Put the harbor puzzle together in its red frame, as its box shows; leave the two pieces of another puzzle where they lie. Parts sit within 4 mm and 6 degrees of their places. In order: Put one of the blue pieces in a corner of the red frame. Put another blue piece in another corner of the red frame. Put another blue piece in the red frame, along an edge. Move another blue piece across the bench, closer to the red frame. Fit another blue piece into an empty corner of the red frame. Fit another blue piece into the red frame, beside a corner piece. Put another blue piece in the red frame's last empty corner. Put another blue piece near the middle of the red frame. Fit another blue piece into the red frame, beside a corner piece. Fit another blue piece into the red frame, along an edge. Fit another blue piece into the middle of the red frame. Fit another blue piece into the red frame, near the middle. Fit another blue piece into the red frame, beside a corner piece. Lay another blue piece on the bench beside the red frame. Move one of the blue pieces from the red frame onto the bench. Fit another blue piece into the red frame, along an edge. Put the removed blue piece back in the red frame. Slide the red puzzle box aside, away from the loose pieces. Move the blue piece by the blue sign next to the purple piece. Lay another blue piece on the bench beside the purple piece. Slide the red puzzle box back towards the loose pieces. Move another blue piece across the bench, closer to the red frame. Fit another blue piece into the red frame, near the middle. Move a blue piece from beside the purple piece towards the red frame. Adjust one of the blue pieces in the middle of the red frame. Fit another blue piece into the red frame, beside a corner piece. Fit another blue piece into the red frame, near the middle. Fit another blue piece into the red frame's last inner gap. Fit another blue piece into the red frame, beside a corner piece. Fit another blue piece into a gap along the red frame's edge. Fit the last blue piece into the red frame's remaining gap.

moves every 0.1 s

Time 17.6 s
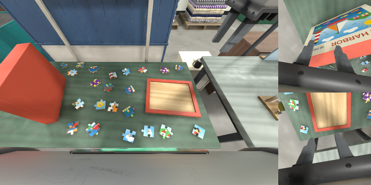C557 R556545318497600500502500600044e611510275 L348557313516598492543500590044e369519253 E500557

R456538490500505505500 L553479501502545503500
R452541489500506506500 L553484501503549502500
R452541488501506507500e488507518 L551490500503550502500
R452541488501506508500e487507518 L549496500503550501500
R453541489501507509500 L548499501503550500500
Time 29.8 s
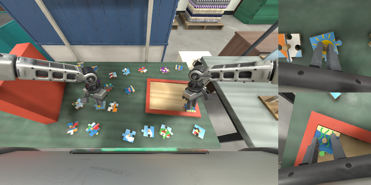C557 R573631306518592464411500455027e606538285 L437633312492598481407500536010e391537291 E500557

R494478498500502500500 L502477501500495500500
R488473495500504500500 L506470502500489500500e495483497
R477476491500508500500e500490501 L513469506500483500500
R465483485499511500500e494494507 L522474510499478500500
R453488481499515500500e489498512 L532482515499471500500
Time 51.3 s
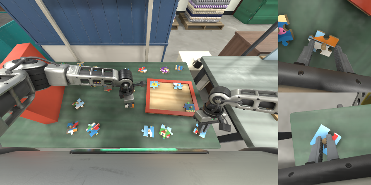C557 R575630273505591460401500487010e622541257 L482631315501600500518500402044e413555300 E500557

R499470511499538499500 L500475508504468490500
R499476517500544500500 L500480513507461488500
R499484522500548500500 L500486517509457488500
R499490524500548500500 L500491518510456490500
R500494524500548500500 L499496520512456492500
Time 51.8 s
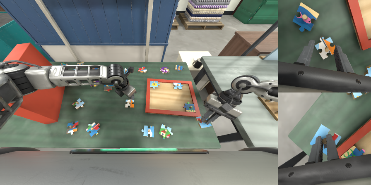C557 R575617282476591466419501559010e625535246 L482620322515597518574501433044e405557295 E500557

R500496524501548500500 L499499520513457493500
R500497523501548499500 L499500520514457495500
R500498522500548499500 L499501522515456498500
R501498522500548500500 L498504523515456500500
R501498521500548500500 L498507523513460502500e539508511
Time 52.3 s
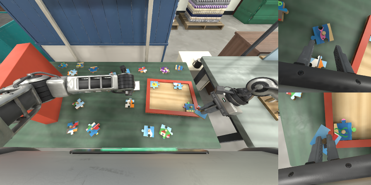C557 R575615295460592501504501600010e626532237 L482620334492587549599500515044e415568295 E500557

R500498520500547500500 L498508516509473502500e530497513
R500499519500545500500 L499508511505486501500e517495508
R501499517500543500500 L499507504502495501500
R501499516500541500500
R501499516500540500500
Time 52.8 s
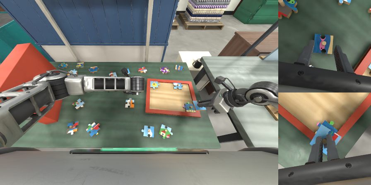C557 R575614304471592528570500572010e626531235 L481624339476581553592500540044e424567298 E500557

R501499517500539499500 L500500500
R501499516500539499500
R502500517501542500500
R502501518501545500500e495510536
R502501519500547500500
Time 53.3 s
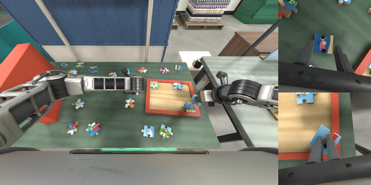C557 R576615314501592540600500498010e625536248 L481624339477582553592500540044e424567299 E500557

R503499520500549499500
R502501518500549500500
R501502519501549500500
R501502519500549500500e476512544
R501502520500549500500e474510541
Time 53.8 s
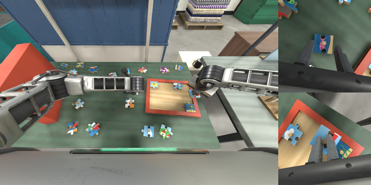C557 R577615324532591525562500421010e616543271 L481624339477582553592500540044e424567298 E500557

R501502521500549499500e473509537
R501503521500549500500
R500503522501548500500
R500504523501548500500
R501506525500548499500
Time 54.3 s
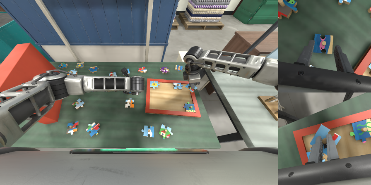C557 R577616334540591494486499401010e601548288 L481624339477582553592500540044e424567298 E500557

R501508527500548499500
R501515524501541499500
R501522519501531500500
R501522511501518500500
R502517505501507499500
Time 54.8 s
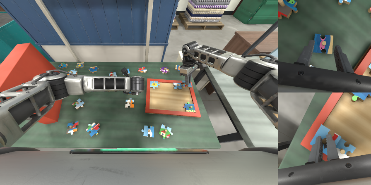C557 R577624346526591468424499436010e583554298 L481624339477582553592500540044e424567298 E500557

R502511501
R501505500500500500500
hold
hold
R501501500
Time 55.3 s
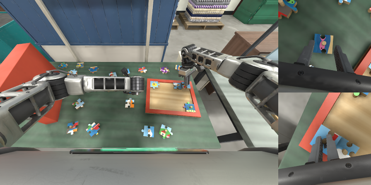C557 R577628347525591467422500438010e582556298 L481624339477582553592500540044e424567298 E500557

R501502500
R501504499
R500504500
R500505500
R500505500
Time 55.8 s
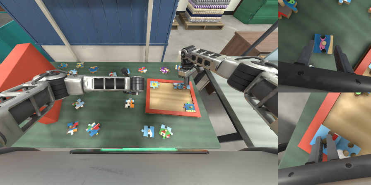C557 R577630347525591467422500438010e581557298 L481624339477582553592500540044e424567298 E500557

R500506500
R500505500
R500503500
hold
hold
L500504502500500500489e500498502
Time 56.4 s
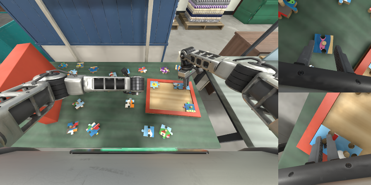C557 R577631347526591467422500438010e580557299 L481624339477582553592500540044e424567299 E500557

L499509504e501496503
L497515507e501495503
L496519509500500499500e502500500
L497517507e501503499
L498512504500500499489
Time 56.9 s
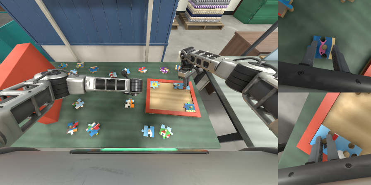C557 R577631347526591468422500438010e580557299 L480631342477582553592500540033e425566299 E500557

L500505503500500500500
R501501500500500500517 L500502501500500500478
hold
hold
hold
R499499500 L499499500
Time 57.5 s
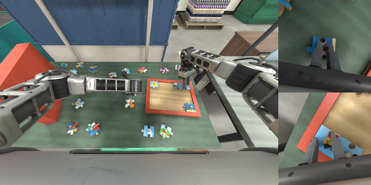C557 R577631347526591467422500438027e580557298 L480633343477582553592499540010e425566299 E500557

R499494500 L499494500
R500486501500498500517 L500486500
R501477505499491499500 L503475499500505500500
R501473511498481498500 L507468497499510500500
R501476520497468496500 L515469495500515501500
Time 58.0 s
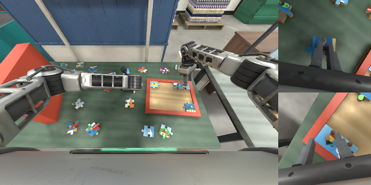C557 R578623349531590470431500428044e582553299 L481623342481582554594499533010e422562300 E500557

R500482528497457494500 L525475490500519501500
R501489532497452493500 L537482485500526500500
R501494532498451493500 L546488482500533500500
R501498532500451492500 L554492478500541500500e510488507
R501500531502450492500 L559493477500546500500e510485508
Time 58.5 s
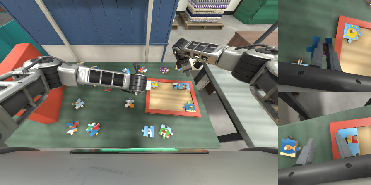C557 R578617365554584505509500400044e580548302 L501614334511582557598500481010e425556304 E500557

R501501531503450493500 L559495475499549500500e513484508
R500502530503450493500 L558498475499550500500e515486507
R499503532505451494500 L558501475500550499500e521483508
R499504532506452495500 L558503475500548499500
R499506531506457497500 L553504477499543500500
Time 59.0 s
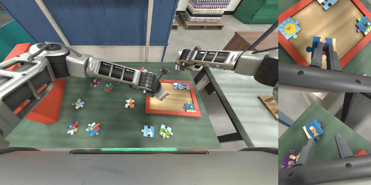C557 R578619382536575556584500446044e592546296 L532614321550582527546501411010e436548308 E500557

R499509528505463498500e508500494 L548505480499537500500
R499510525504471499500 L545506482500533499500
R500511518503481500500 L546509482500530499500
R500510510502490500500 L541514482500525499500
R500506504 L529520486500518499500
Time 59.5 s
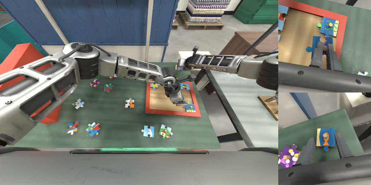C557 R577624392508571570599500490044e592548295 L556618310557582493489500401010e458549306 E500557

R500501501 L516522492501510500500
L506520497501504500500
L502514499
L500507500
L500502500
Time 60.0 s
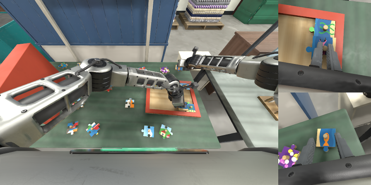C557 R577625393507570571599500490044e592548295 L561627308556582489480500402010e464557301 E500557

hold
hold
L498501500500501500500
L497501500500502500500
L497502500
L499503500500501500500
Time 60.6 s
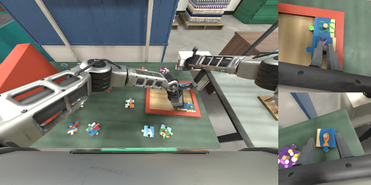C557 R578625393507570571599500490044e592548295 L560628308556582488479501402010e463557301 E500557

L500504500
L500504500
L500504500
L500505500
L500506500
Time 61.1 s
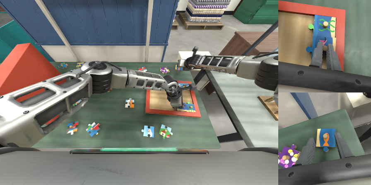C557 R578625393507570571599500490044e592548295 L560630308556582488478501402010e463559301 E500557

L500505500
L500503500
hold
hold
R500504503500500500489
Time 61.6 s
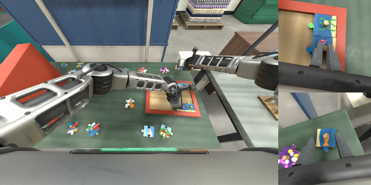C557 R578625393507570571599500490044e592548295 L560631308556582488478501402010e464560300 E500557

R500508506
R501514509
R502518511
R501516510
R500511507500500500489
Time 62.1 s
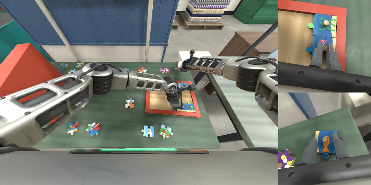C557 R578631397507570571599500490033e584554298 L560631308556582488478501402010e464560300 E500557

R500505504
R500502501500500500478 L500501500500500500517
hold
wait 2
R500499500 L501499500
R500494500 L500494500
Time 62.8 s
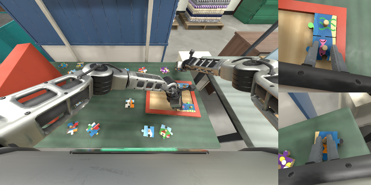C557 R578633398507570571599500490010e582555299 L560631308556582488478501402027e464560300 E500557

R500486500 L500488500500500500517
R499473498500497500500 L496479501500499500500
R496464495500493500500e526470495 L491473501
R492461488500490500500 L482475502500498500500
R486464480499487500500 L474481502499497500500
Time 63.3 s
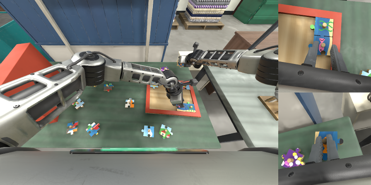C557 R576618396501570571600500498010e592543296 L556621309556582489480501402038e458552305 E500557

R480467472500483500500 L462487503499495500500
R474469465500480501500 L452491503500494500500
R470469459500476501500e528470477 L443494504500493500500
R468468456499473500500e524471476 L440495504499492500500e467492502
R470473457499473500500e520481476 L438497504499491500500e472490499
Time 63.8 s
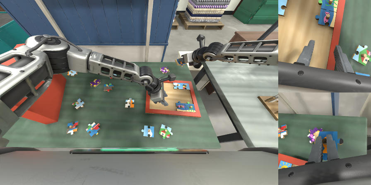C557 R563601377475570566593500536010e608529284 L530616311557582495492500400044e432544309 E500557

R472479460500474500500 L438500504500490500500e442491489
R472485462500475500500 L436503504500490499500e437499481
R471488463500475500500 L437505505500491500500e443498477
R472495462500476501500 L439508504499492500500e449497474
R473500461500476501500 L442509504499493500500e454496472
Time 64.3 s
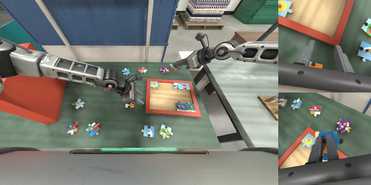C557 R548593356448570549568500573010e615527275 L497617313557582505509500400044e402540299 E500557

R473506461500476500500 L449512504500495500500e463497474
R473511461500476500500 L459513503500496501500e475498480
R472518460500475500500 L475514502
R472524459500474500500 L488512501
R470530457500474500500
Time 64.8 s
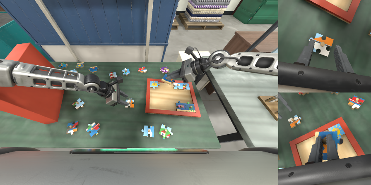C557 R533600335432570521530500595010e615534274 L479624314557582508515500401044e390540290 E500557

R469533455500474500500 L499502501
R470535456500477500500 L500500501
R473535461500481500500
R481535471500486500500
R489533483500491500500
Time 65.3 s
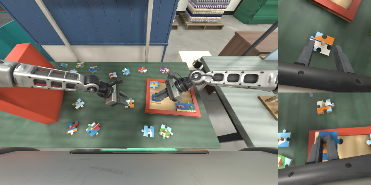C557 R519618314429570494492500600010e609545280 L479624315557582508515500401044e390540290 E500557

R495526492
R499518498
R500509500
R500503501
hold
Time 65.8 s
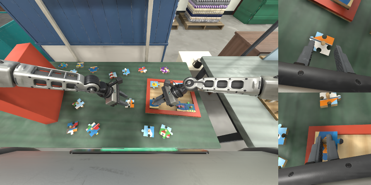C557 R517627312429570492489500599010e607550281 L479624315557582508515500401044e390540290 E500557

hold
hold
R501501499500499500500
R502501499
R501501499
R500502500
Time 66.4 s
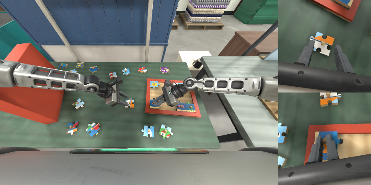C557 R518627312429570491488500599010e607551281 L479624315557582508515500401044e390540290 E500557

R500503500
R500504500
R500504500e498499503
R500505500
R500505500
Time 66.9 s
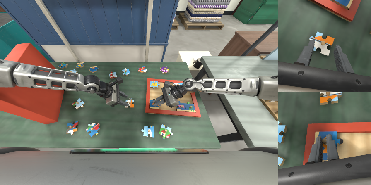C557 R518629312429570492488500599010e606551282 L479624315557582508515500401044e390540290 E500557

R500506500
hold
hold
hold
L502504501500499500489
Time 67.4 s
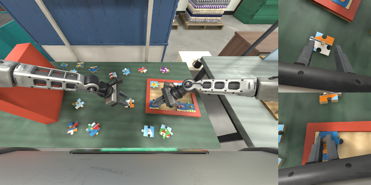C557 R518630312429570491488500599010e606552282 L479624315557582508515500401044e390540290 E500557

L504509502
L507515503
L509519503
L507517502
L505511501501500499489
